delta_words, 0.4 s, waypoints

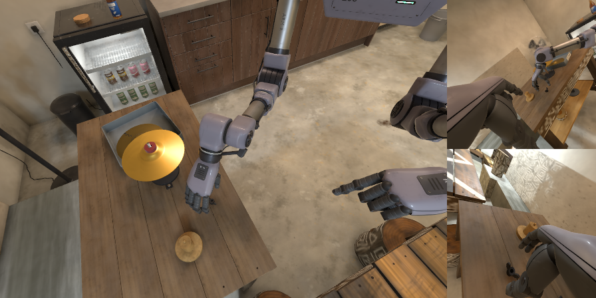R -79 597 258, 0 100 -2, -43 -2 -90, 71, tips 15 6 124, 24 90 126, 5 92 125, -15 90 121, -38 93 107. L 258 421 165, -36 93 0, 93 36 -3, 71, tips 15 12 123, 26 -104 125, 5 -44 74, -11 -40 66, -27 -37 60. Base. Camera 1448, -5 81 59, 100 7 0

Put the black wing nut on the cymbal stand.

R down 10 tipaway 0 close 19t500508500i499488500m500489500r501489500l502490502 L right 1 down 1 away 3 tipaway 0t500500500i500499500m500500500r500500499l500500499 B500500500
